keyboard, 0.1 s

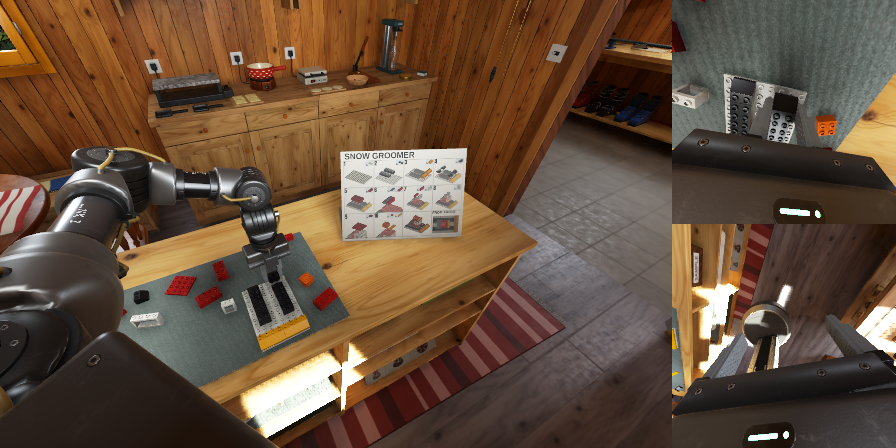R 462 309 135, 0 100 0, 88 0 -47, 110. L -182 630 489, 0 100 0, 88 0 48, 30. Base. Head 28 42. Camera 689, 0 67 74, 100 0 0

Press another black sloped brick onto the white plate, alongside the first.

L> x10
